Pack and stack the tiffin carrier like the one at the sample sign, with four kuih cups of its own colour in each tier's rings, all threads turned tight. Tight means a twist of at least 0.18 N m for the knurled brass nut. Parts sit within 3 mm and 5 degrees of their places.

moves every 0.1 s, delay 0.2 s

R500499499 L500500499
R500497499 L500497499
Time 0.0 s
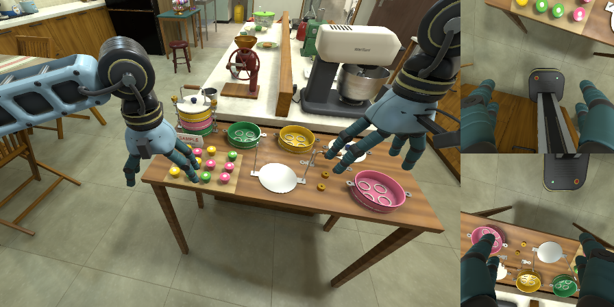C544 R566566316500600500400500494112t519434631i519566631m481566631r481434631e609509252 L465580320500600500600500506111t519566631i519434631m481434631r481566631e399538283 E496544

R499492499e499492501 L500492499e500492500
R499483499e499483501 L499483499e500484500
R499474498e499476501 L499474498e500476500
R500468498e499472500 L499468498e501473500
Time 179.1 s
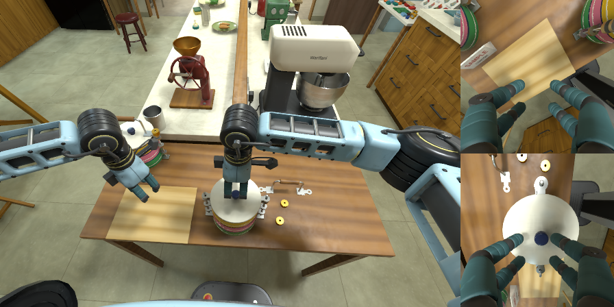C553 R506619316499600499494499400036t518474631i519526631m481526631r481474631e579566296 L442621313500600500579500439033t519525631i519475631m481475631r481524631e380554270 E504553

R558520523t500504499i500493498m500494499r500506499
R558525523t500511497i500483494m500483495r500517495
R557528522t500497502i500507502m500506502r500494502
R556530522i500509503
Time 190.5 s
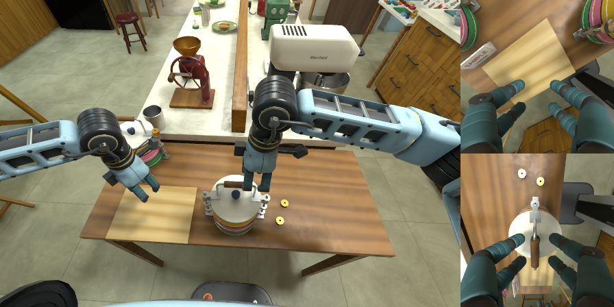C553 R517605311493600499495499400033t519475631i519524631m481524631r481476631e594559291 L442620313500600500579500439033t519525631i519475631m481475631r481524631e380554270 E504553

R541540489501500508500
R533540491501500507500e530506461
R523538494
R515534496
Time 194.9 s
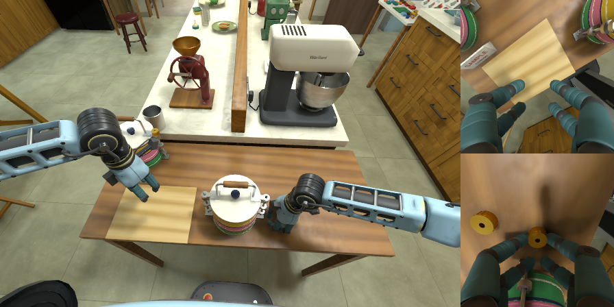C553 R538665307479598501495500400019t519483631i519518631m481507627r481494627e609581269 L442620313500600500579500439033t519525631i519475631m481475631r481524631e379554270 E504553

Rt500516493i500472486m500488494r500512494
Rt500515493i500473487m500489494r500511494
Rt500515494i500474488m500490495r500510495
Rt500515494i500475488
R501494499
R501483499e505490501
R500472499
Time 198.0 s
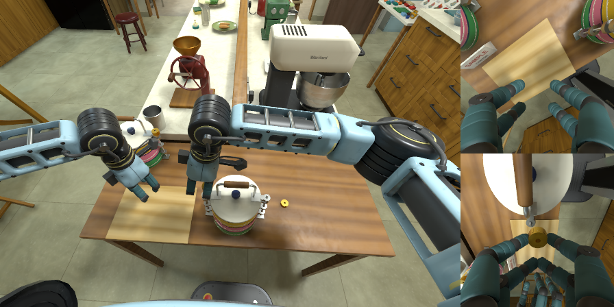C553 R480613312480598500495499400019t519483630i519519631m481506626r481495626e568564299 L442620313500600500579500439033t519525631i519475631m481475631r481524631e380554270 E504553

R499520503
hold
hold
Rt500514495i500474488r500509495
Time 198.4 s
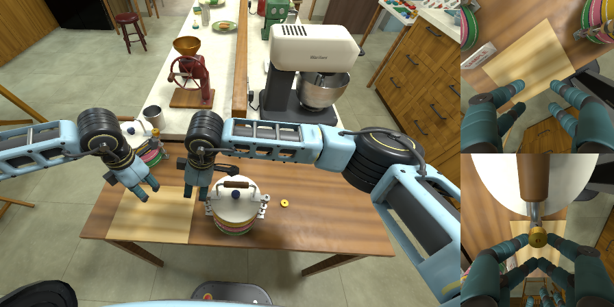C553 R478622315480598501494499400019t519483630i519519631m481506626r481495626e564568298 L442620313500600500579500439033t519525631i519475631m481475631r481524631e380554270 E504553

hold
hold
hold
Ri500475488m500491495
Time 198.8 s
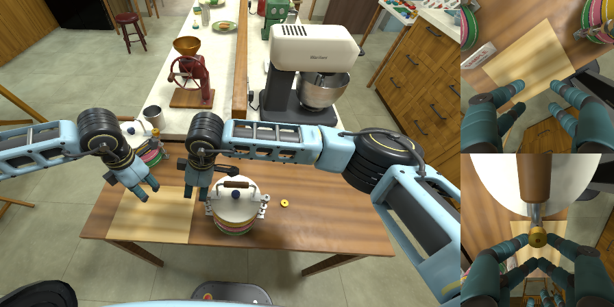C553 R478623315479598501494500400019t519483630i519518631m481506626r481495626e564569298 L442620313500600500579500439033t519525631i519475631m481475631r481524631e380554270 E504553

R502499499i500476489m500491496
Rt500514495
Rr500508496
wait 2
R502501499t500513495i500477490m500492496
R502502500
R502504500
R501505500
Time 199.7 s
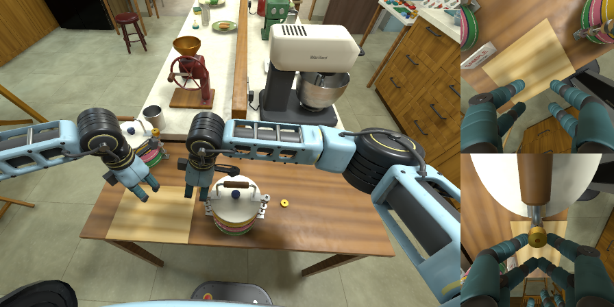C553 R478623315479598501494500400019t519483630i519518631m481506627r481495627e564569298 L442620313500600500579500439033t519525631i519475631m481475631r481524631e380554270 E504553

R501506499
R501506499
R501505499
hold
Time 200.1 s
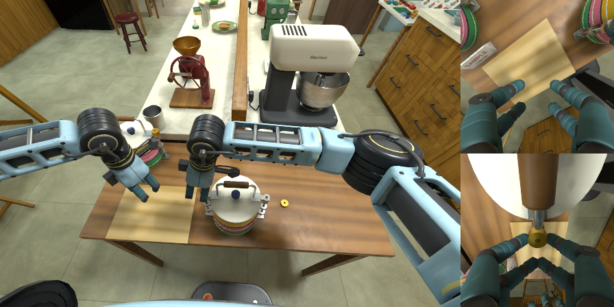C553 R478625315479598501494500400019t519483630i519518631m481506627r481495627e564569298 L442620313500600500579500439033t519525631i519475631m481475631r481524631e380554270 E504553

hold
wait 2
R501501498
R501503498t500510497i500482493m500494497r500506497
R501503498t500503499i500494498m500498499r500502499
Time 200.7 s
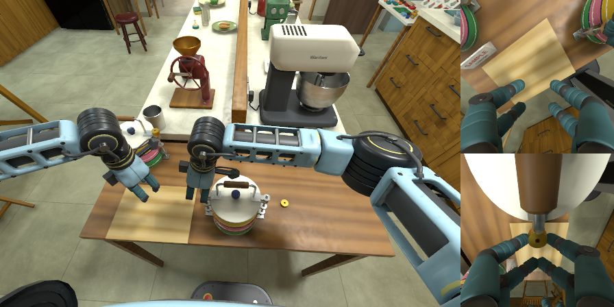C553 R478626315479598501494500400019t519483630i519518631m481506627r481495627e564570298 L442620313500600500579500439033t519525631i519475631m481475631r481524631e380554270 E504553

Rt500499500i500501500m500501500r500499500
Rt500497500i500503500m500503500r500497500
Rt500496500i500505500m500505500r500495500
Rt500493500i500507500m500512503r500487503
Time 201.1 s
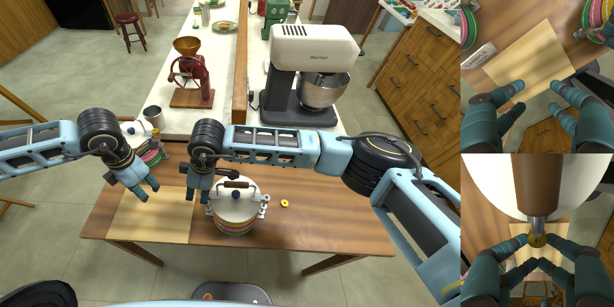C553 R478627315479598501494500400021t519482631i519519631m481507627r481494627e564571298 L442620313500600500579500439033t519525631i519475631m481475631r481524631e380554270 E504553

Rt500495500i500504500m500513503r500486503
Rt500498500m500512503r500488503
Rr500492502
Rm500505501
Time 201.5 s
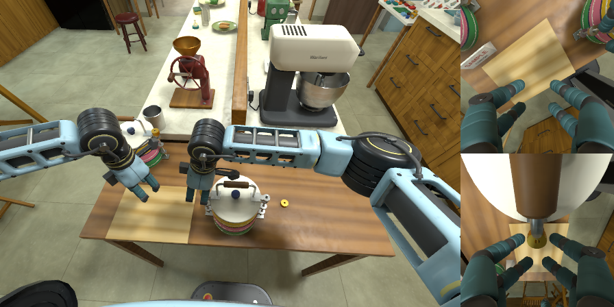C553 R478627315479598501494500400034t519475631i519525631m481517629r481484629e564571298 L442620313500600500579500439033t519525631i519475631m481475631r481524631e380554270 E504553

Rr500497501
hold
hold
R501488499
R502476498
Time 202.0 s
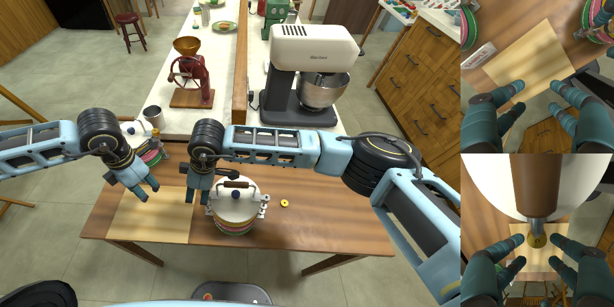C553 R478627315479598501494500400034t519475631i519525631m481525631r481476631e564571298 L442620313500600500579500439033t519525631i519475631m481475631r481524631e380554270 E504553

R505464494501498500500
R509458489500494500500 L503499499
R517458481500485499500 L513499498
R526464473500476498500 L525499497
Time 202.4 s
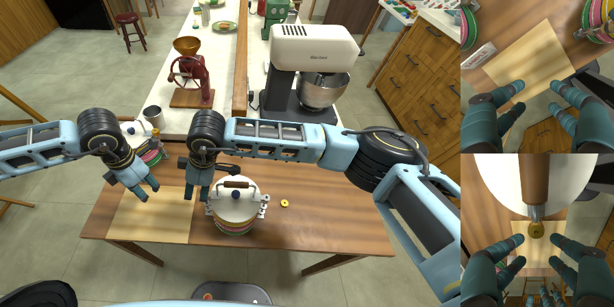C553 R479619314479598501495500400034t519475631i519525631m481525631r481475631e565568298 L442620313500600500579500439033t519525631i519475631m481475631r481524631e380554270 E504553

R534474468500468497500 L538498497
R539484467500463497500 L547497496
R542494469501460497500 L553496496
R544502471501459497500 L557495495e536502544
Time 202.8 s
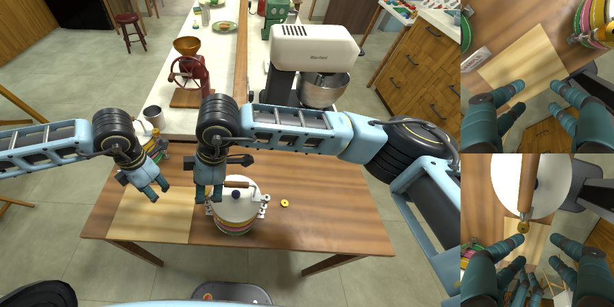C553 R487608306481598497521501402034t519475631i519525631m481525631r481475631e572563299 L450620313500600500579500439033t519525631i519475631m481475631r481524631e383555275 E504553

R546508475501459497500 L556496495
R547513479501459497500 L552498495
R547517484501459497500 L545502496
R547520489502459497500 L536506496
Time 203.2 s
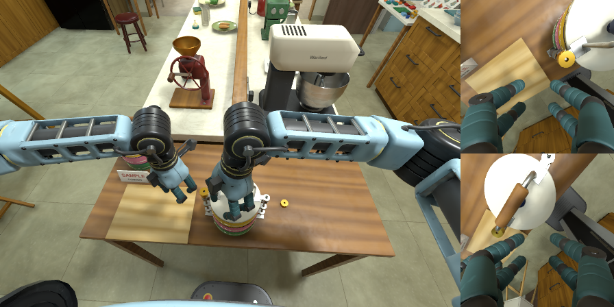C553 R501608297487599491562501422034t519475631i519525631m481525631r481475631e582562296 L467619312499600500579501439033t519525631i519475631m481475631r481525631e393557289 E504553

R546522495502459497500 L523506497
R545524499503459498500
R544525504503460498500 L504501498
R543526508503460499500
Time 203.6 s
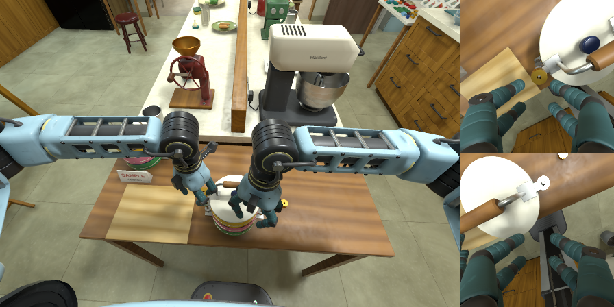C553 R516615294495599489591501458034t519475631i519525631m481525631r481475631e593563291 L478621311499600500579500439033t519525631i519475631m481475631r481525631e403558297 E504553

R541527512503460499500
R540528515503459500500
R537529518503459500500
R536530521504459500500
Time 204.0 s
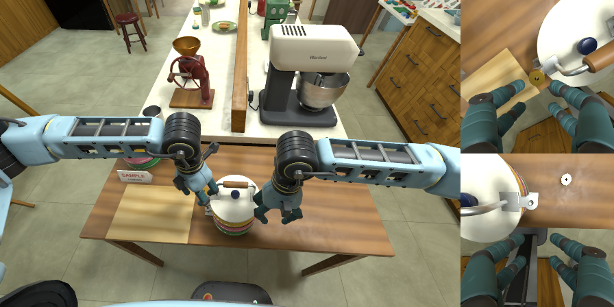C553 R528623297499600491600501497034t519475631i519525631m481525631r481475631e603564283 L479621311500600500579500439033t519525631i519475631m481475631r481525631e404559298 E504553

R533531524504459501500
R531531526504459501500
R529533528503460502500e506500493
R527536529503462502500
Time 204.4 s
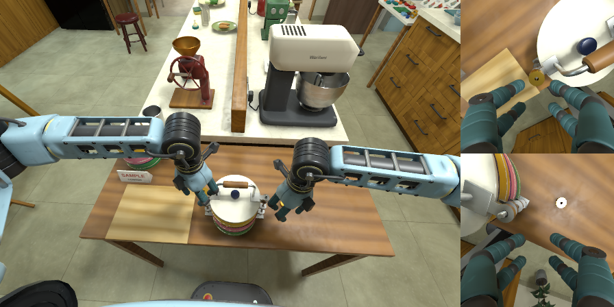C553 R542634305502600496588501547034t519475631i519525631m481525631r481475631e609565277 L479621311500600500579500439033t519525631i519475631m481475631r481525631e404559298 E504553

R524540529502469502500
R520542526502476501500
R514541520502485501500
R508537514
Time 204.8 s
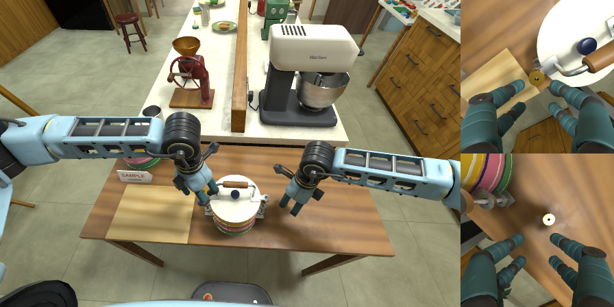C553 R550647314501600498562501578034t519475631i519525631m481525631r481475631e610565275 L479621311500600500579500439033t519525631i519475631m481475631r481525631e404559298 E504553

R504526506
R501514502
hold
hold
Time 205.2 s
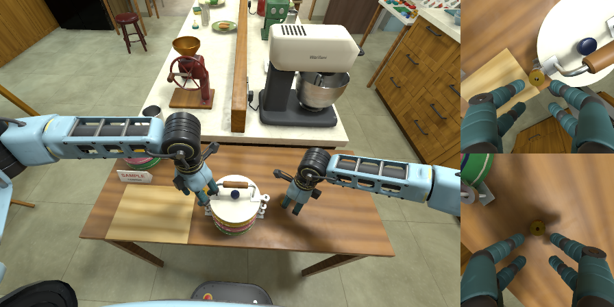C553 R554658319500600499555501584034t519475631i519525631m481525631r481475631e608570276 L479621311500600500579500439033t519525631i519475631m481475631r481525631e404559298 E504553

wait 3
R499499499 L499500499
R498499499
L499500499
hold
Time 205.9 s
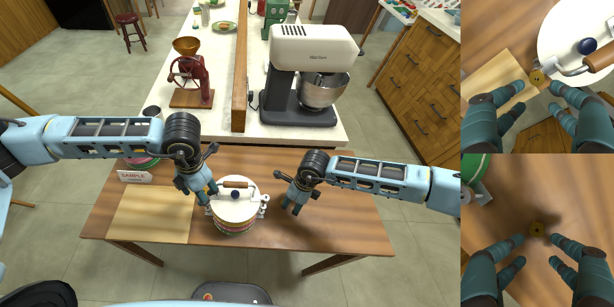C553 R553659319500600500555500584034t519475631i519525631m481525631r481475631e608570277 L479621311500600500579500439033t519525631i519475631m481475631r481525631e404559298 E504553

hold
hold
R499508500
R499516500
R499521500
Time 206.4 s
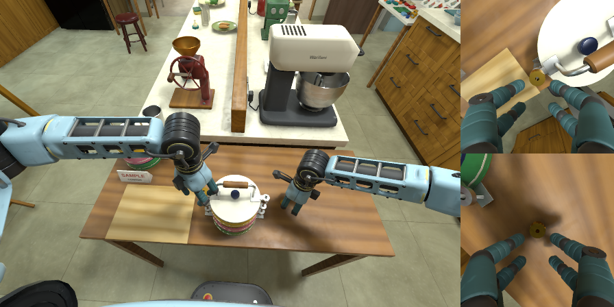C553 R553659319500600500555500584034t519475631i519525631m481525631r481475631e607570277 L479621311500600500579500439033t519525631i519475631m481475631r481525631e404559297 E504553

R499519500
R500512500
R500506499
hold
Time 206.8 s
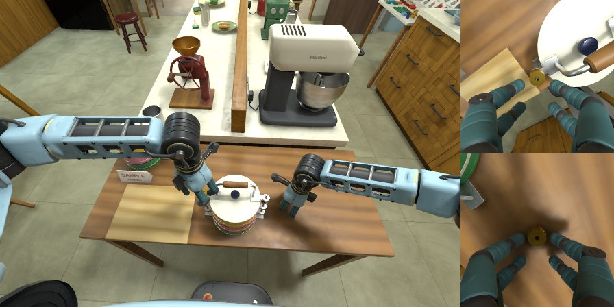C553 R553665319500600499555500584034t519475631i519525631m481525631r481475631e605573278 L479621311500600500579500439033t519525631i519475631m481475631r481525631e404559297 E504553

Rt500504500i500495500m500495500r500505500
Rm500491500
Rt500504500i500495500m500496500r500505500
Rt500504500i500495500m500496500r500505500
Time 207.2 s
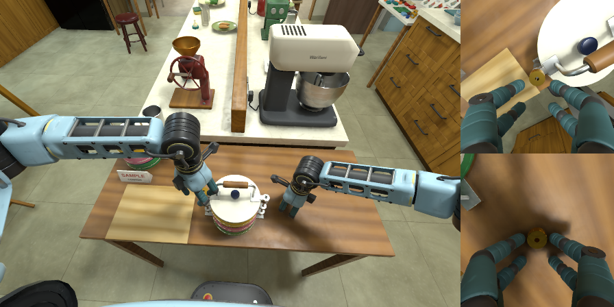C553 R553666319500600500555500584030t519477631i519523631m481523631r481477631e605574278 L479621311500600500579500439033t519525631i519475631m481475631r481525631e404559298 E504553

Rt500504500i500495500m500497500r500505500
Rt500499500i500499500m500499500r500501500
Rt500511496i500482493m500484494r500516493
Rt500521490i500467482m500470484r500530483
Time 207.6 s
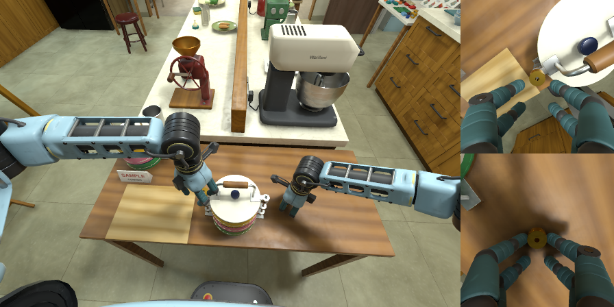C553 R553666319500600500555500584023t519480631i519519632m481517631r481483631e605574278 L479621311500600500579500439033t519525631i519475631m481475631r481525631e404559297 E504553

Rt500527486i500461475m500465477r500535476
Rt500525488i500464478m500477485r500523485
Rt500524489r500522486
Rt500523490i500464479m500478487r500521487
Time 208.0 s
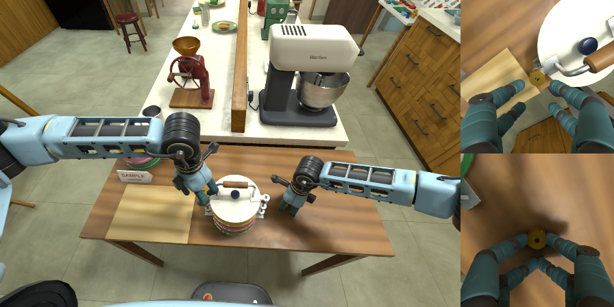C553 R553666319500600500555500584018t519483629i519517631m481505626r481495626e605574278 L479621311500600500579500439033t519525631i519475631m481475631r481525631e404559297 E504553

Ri500465479m500479487
Rt500522490i500465480r500520487
Rt500521491i500466481m500480488r500520488
R499494499i500468482m500482489r500518489
R499484499t500520492i500468483
R498472499500495500500r500518490
R497464499500487500500i500469483m500483490r500517490
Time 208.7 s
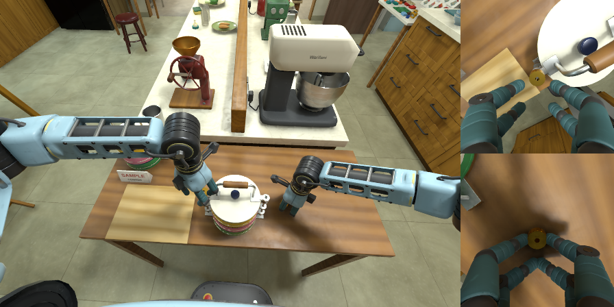C553 R553666319500600500555500584019t519483630i519517631m481505627r481495626e605574278 L479621311500600500579500439033t519525631i519475631m481475631r481525631e404559297 E504553

R495460500500478500500
R493461499500470500500t500519492i500470484m500484490r500516490
R491462499500465500500i500470485m500484491r500516491
R489464499500462500500t500518493i500471485
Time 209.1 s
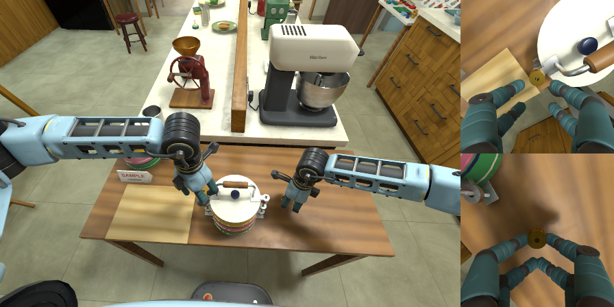C553 R552656320500600500544500590019t519482630i519517631m481505627r481495626e608569277 L479621311500600500579500439033t519525631i519475631m481475631r481525631e404559297 E504553

R487464499500461499500m500485491
R484465498499461499500
R482466498499461499500e493483511
R480467497499461500500e491483512
